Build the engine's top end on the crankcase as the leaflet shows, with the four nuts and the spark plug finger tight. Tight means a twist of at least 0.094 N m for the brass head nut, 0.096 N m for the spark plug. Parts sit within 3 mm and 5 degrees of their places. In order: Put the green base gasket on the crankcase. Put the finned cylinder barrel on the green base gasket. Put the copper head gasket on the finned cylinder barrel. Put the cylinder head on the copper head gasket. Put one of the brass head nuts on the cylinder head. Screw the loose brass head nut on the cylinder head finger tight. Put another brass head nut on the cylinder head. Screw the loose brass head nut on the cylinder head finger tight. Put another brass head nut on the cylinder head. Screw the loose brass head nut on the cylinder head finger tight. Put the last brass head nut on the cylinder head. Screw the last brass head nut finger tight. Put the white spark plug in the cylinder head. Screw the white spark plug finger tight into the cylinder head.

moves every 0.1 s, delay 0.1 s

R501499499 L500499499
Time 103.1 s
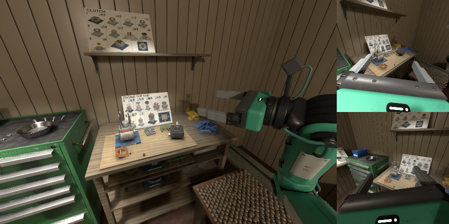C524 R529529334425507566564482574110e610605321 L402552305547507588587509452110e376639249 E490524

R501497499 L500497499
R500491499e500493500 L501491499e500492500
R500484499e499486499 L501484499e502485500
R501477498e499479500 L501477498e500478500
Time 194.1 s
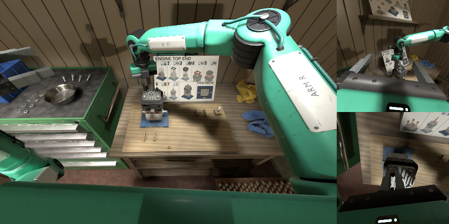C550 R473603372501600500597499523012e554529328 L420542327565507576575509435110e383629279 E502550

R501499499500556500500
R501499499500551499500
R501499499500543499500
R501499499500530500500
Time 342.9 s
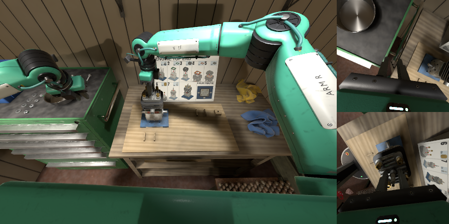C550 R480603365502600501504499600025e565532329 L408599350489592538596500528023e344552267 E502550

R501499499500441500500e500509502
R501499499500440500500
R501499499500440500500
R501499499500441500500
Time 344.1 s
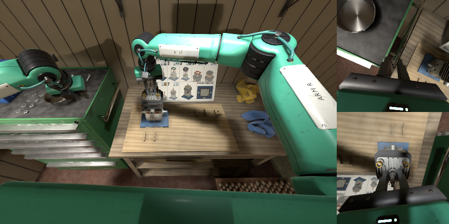C550 R479603365501600501403501477025e567540331 L408599350489592538596500528023e344552267 E502550

hold
R501499499500500500474
hold
hold
hold
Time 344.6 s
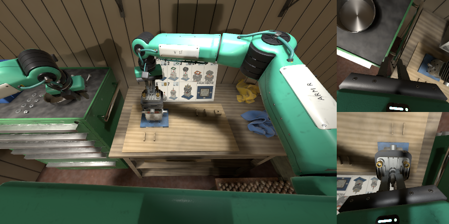C550 R479603365501600501403501477015e567540331 L408599350489592538596500528023e344552267 E502550

R501499499500513500500e498496499
R501499499500536500500
R501499499501553500500
R501499499501559500500
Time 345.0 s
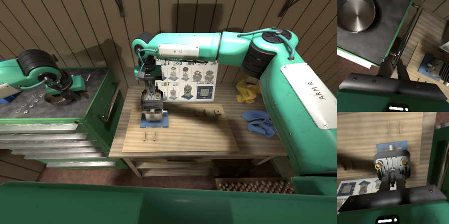C550 R479603366501600500400501500014e566539331 L407599350489592538596500528023e344552267 E502550

R501499499500559501500
R501499499501559501500e497491498
R501499499501560500500
R501499499500560500500
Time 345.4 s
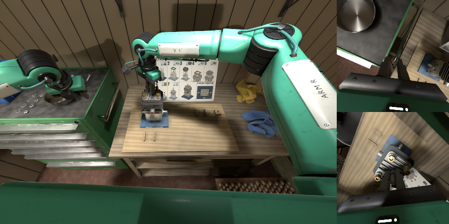C550 R479603365501600501435500576014e566535330 L407599350489592538596500528023e344552267 E502550

R501499498500559500500
R501499498501559500500
R501499498501560500500e495487496
R501499498500560500500
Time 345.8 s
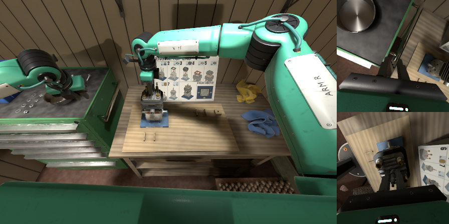C550 R479603365501600501516499599014e565531329 L407599350489592538596500528023e344552267 E502550

R501499498500559500500
R501499498501559500500
R501499498501559500500
R501499498500560500500e492487495
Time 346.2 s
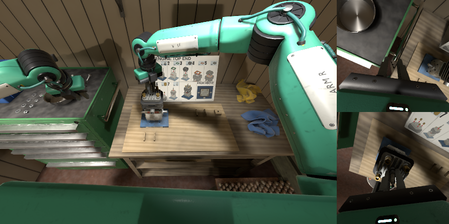C550 R480603366501600501586499551014e563526327 L408599350489592538596500528023e344552267 E502550

R501499498500560500500
R501499498500559500500
R501499498500559500500
R501499498500559500500
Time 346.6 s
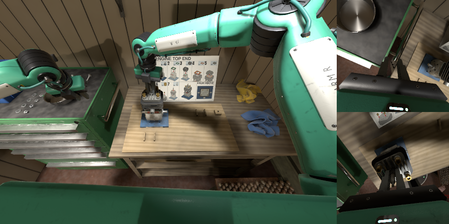C550 R480603366501600500594499467014e560520325 L408599350489592538596500528023e344552267 E502550

R501499498500559500500
R501499498500560500500e486485492
R501499498500560500500
R500499498500559500500
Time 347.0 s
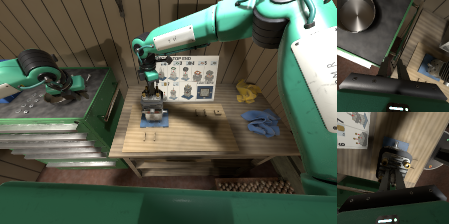C550 R480603366501600500536500407014e556514322 L407599350489592538596500528023e344552267 E502550

R500499498500546500500
R501499498500523500500
hold
R501498498500501500500
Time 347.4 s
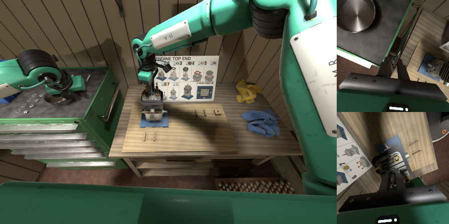C550 R480604366502600500473501404014e552509319 L408599350489592538596500528023e344552267 E502550

hold
hold
R500499498500499500511
hold
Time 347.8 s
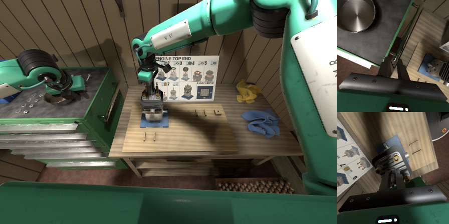C550 R480604365502600500472501404014e552509319 L408599350489592538596500528023e344552267 E502550

R501498499
hold
R502499500501487500500
R501500499500464500500
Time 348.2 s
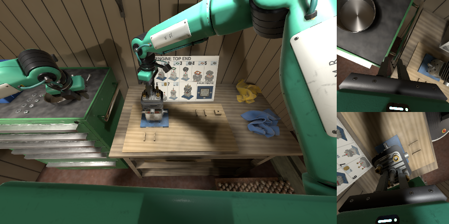C550 R480603366502600500473501404025e552509319 L408599350489592538596500528023e344552267 E502550

R501499498500447500500
R502499499500441500500
R502499499500440500500
R501499499500441500500
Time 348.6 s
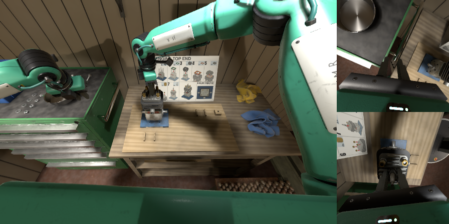C550 R480603365502600500538500408025e556514322 L408599350489592538596500528023e344552267 E502550

R501499499500441500500
R501499499500440500500
R501499499500440500500e505514505
R501499499500441500500
